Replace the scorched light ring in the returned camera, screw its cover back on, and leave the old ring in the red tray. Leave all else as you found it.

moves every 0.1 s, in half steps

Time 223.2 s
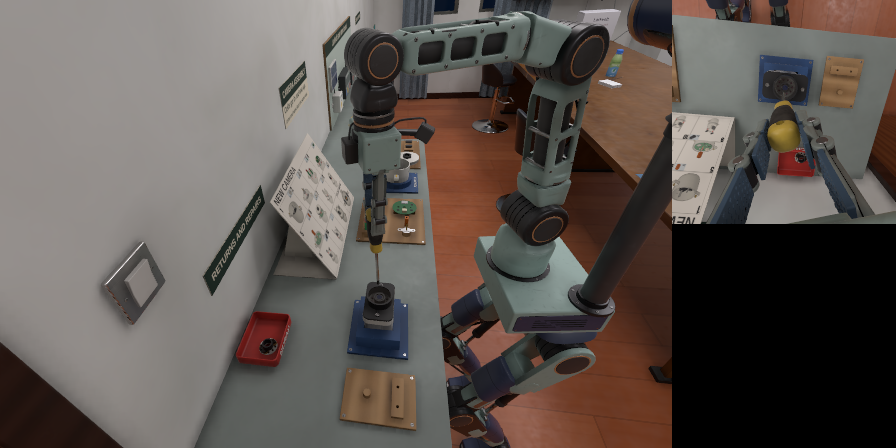C538 R510593384500600499520499402031e592535410

R513474600
R515484603
R517492607
R516494607
R515496605
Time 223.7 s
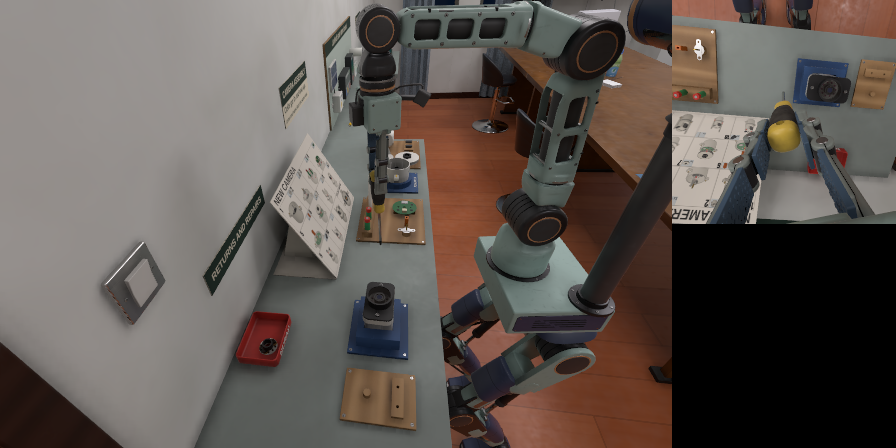C538 R514590412500600499520499402031e600534414

R515498607
R515498607
R515496605
R515496607500500500500
R513496604
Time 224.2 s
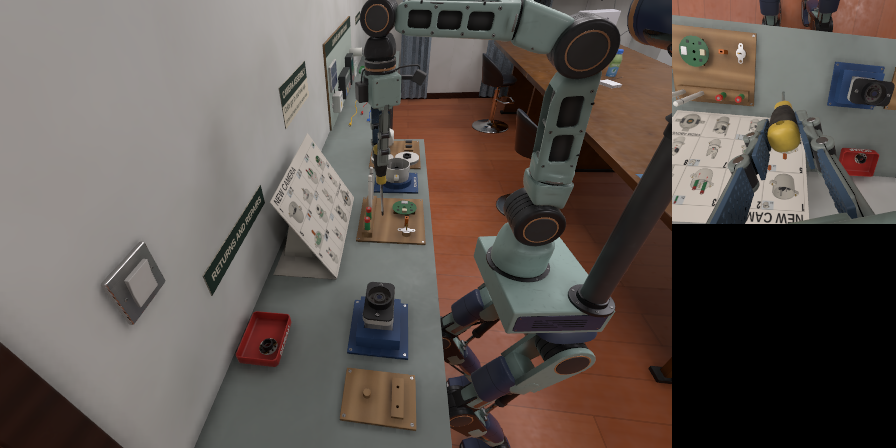C538 R518589441500600499520499402031e601534416

R515498605
R515498605
R515496605
R515496605
R515498605
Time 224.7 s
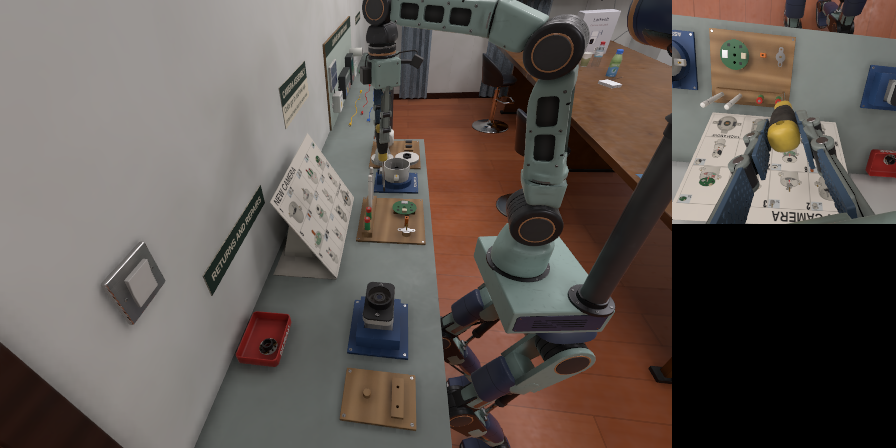C538 R522588470500600499520499402031e593535420

R515498607502500502500
R515496607
R515496605
R515496605
R514496609
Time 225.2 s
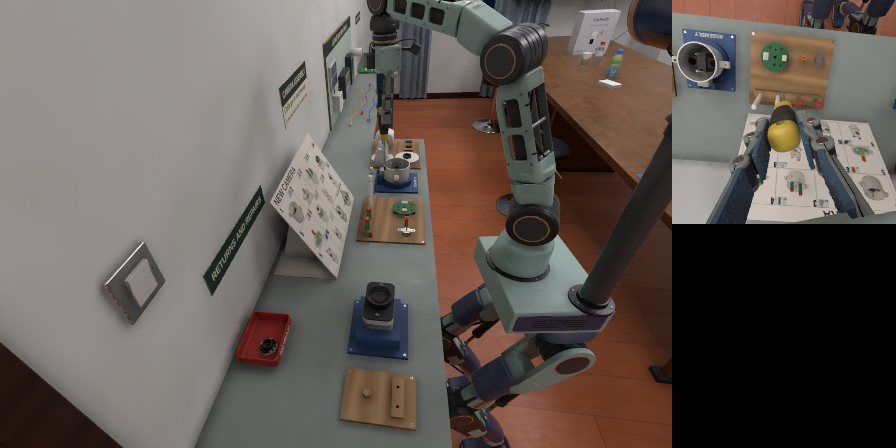C538 R526587499500600499521499402031e580539431

R515496605
R515494603
R511494586
R508494564
R505496534
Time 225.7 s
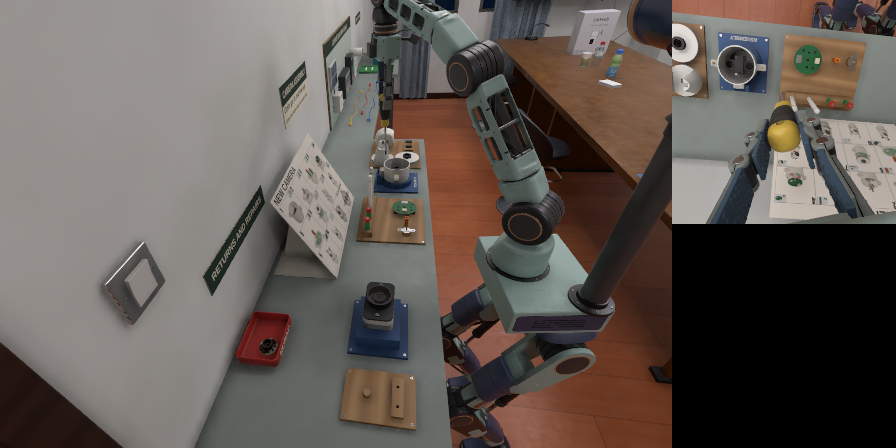C538 R529586522500600499520499402031e570550451

R502500510
hold
hold
hold
B500497500
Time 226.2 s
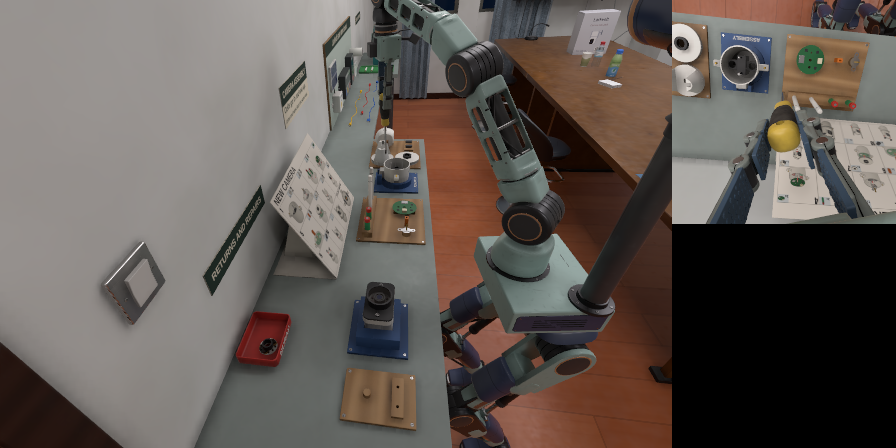C538 R529586522500600500520500402031e570550452

B499493500
R500500502 B498488500
B498484500
B497479501
B497475501
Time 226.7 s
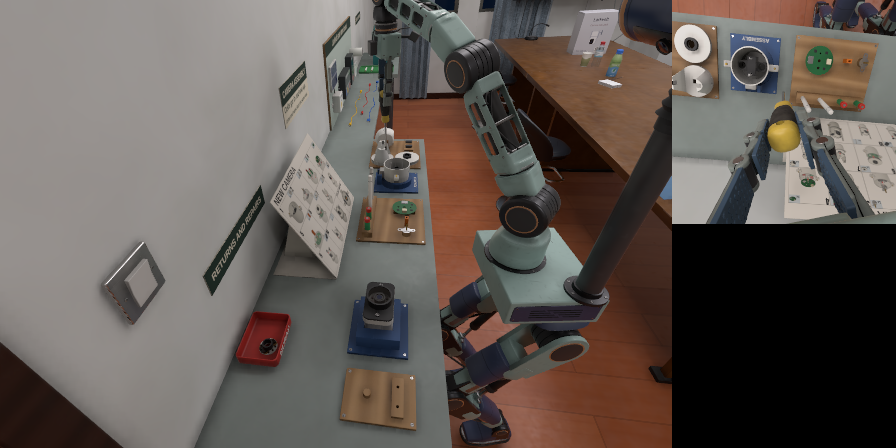C538 R530586530500600500521500402031e571550459

B496471501
B496468501
B496466501
B496464500
B495463500
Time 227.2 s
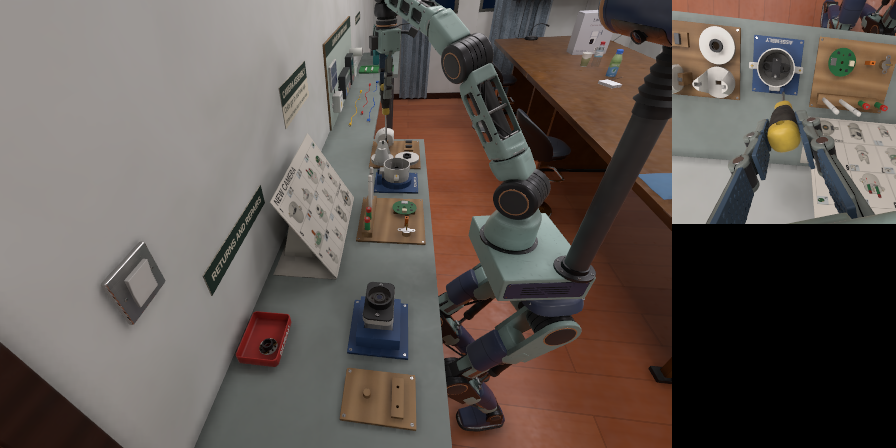C538 R532586548500600500521500402031e573550476

B495463501
B495463501
B495463501
B495465501
B496467501
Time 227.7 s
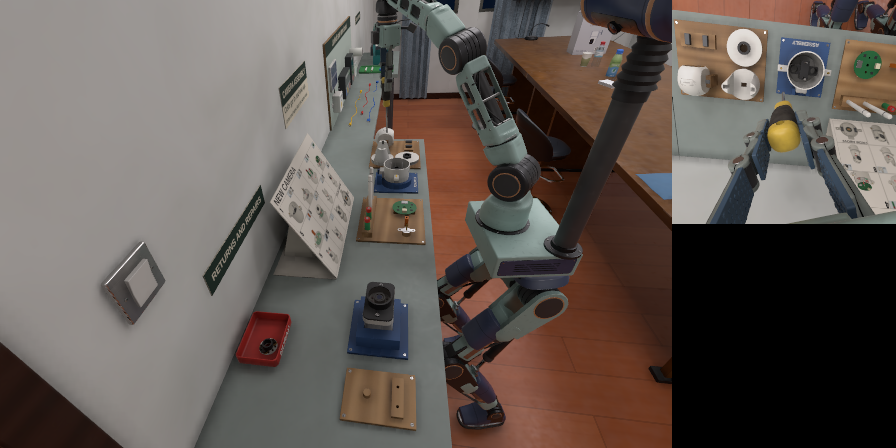C538 R535586567500600500521500402031e576550496

B496471501
B497474501
B497477500
B498481500
B498486500
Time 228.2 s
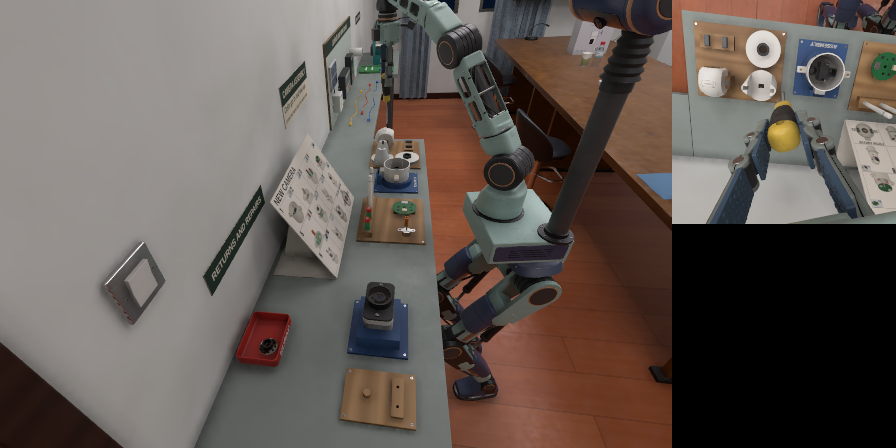C538 R537586580500600500521500402031e578550510

B499491500
B499496500
hold
hold
hold
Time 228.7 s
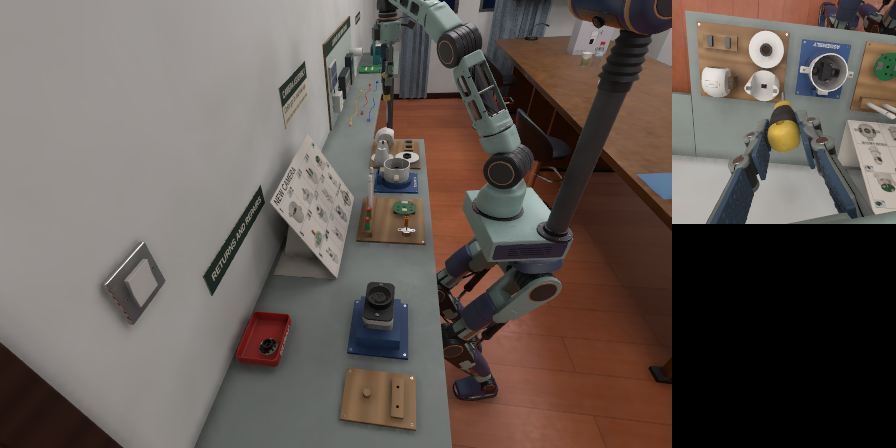C538 R537586581500600500521500402031e578550512

hold
R484518491494524500500
R465538483488548497500
R449554476484566495500
R441562472480578493500
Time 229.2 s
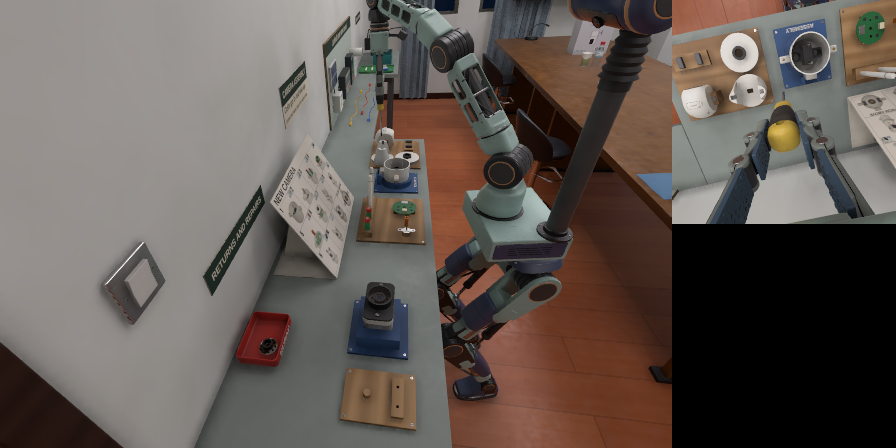C538 R529595577500600490482491402031e574553513

R439564469478582491500
R439564471478582489500
R441564471481582487500
R441564470479582483500
R439564469477582481500
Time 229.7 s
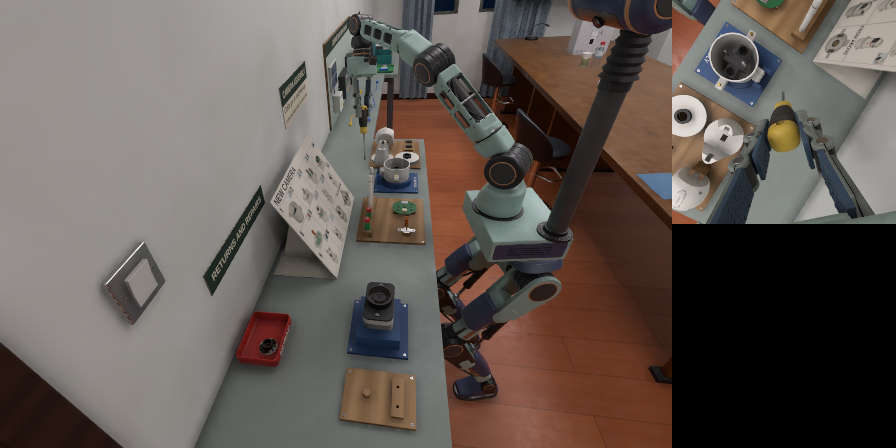C538 R512613569498596471418482445031e564563518

R437566471477582479500
R439564471477580475500
R443560472479574475500
R453550476483562479500
R465536482485546483500
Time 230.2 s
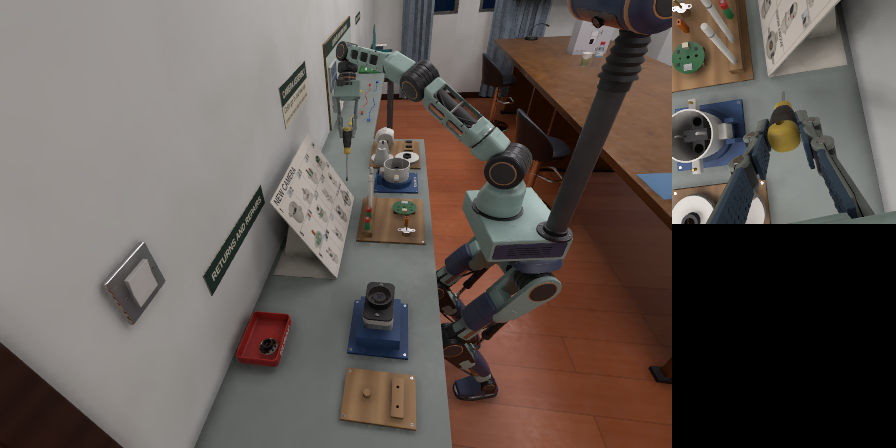C538 R498628562493590456401497510031e556575522

R482518491492526492500
R494506500
R500498498500502500500
hold
hold
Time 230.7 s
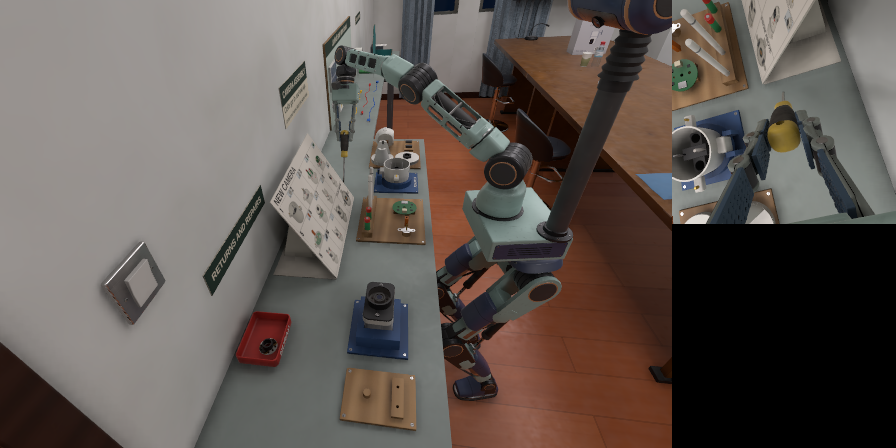C538 R496630561492589455401500517031e555577523

R504526498
R506552500
R507562520506500500500e488506492
R508556542512500499500
R510556552516500497500
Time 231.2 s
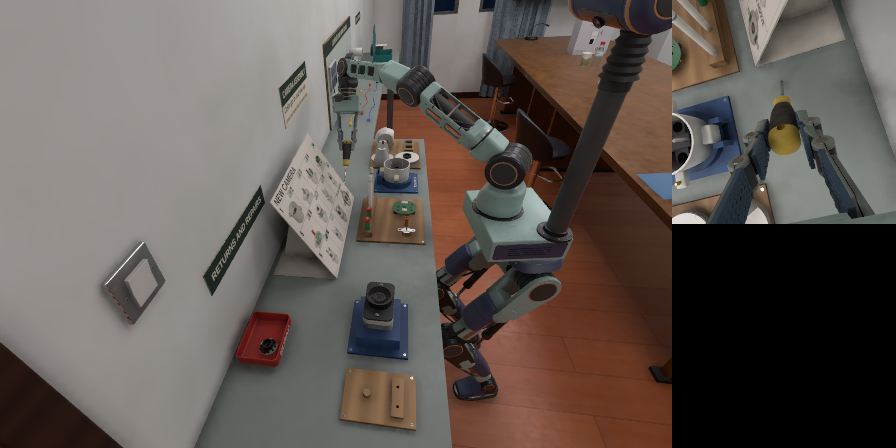C538 R498643567493591459401500517032e553578522

R510560552518500497500
R508562546520500497500
R506564540520500497500
R505562532518500497500
R503558524516500497500
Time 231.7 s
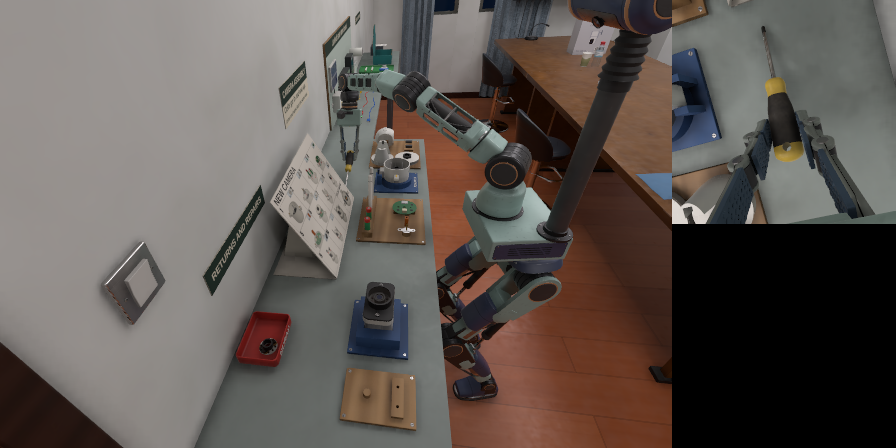C538 R500660578495596474401500517032e550582523

R501550514514500499500
R502544508510500498500
R502540508510500498500
R502536508510500498518
R502522504
